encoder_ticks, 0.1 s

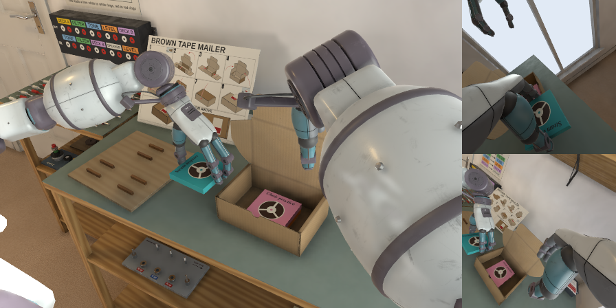R joints 40 76 -27 132 57 -55 33, 577 -295 327, 20 8 -98, 91 35 22, 65, tips 21 15 153, 29 101 155, 6 101 154. L joints 56 29 -50 99 76 -77 -42, 614 -4 134, 1 0 -100, 4 100 0, 100, tips 21 1 154, 30 -120 156, 6 -120 155. Torso joints 545. Base. Camera 56 -500 710, 66 47 -59, 54 -84 -6
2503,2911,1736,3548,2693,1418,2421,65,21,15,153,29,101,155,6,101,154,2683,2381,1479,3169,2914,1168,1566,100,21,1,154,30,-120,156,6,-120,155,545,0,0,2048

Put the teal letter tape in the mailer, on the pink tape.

2501,2911,1735,3547,2693,1420,2421,65,21,15,153,29,101,155,6,101,154,2699,2322,1453,3141,2881,1180,1594,85,22,-29,155,29,-104,158,6,-111,155,545,0,0,2048
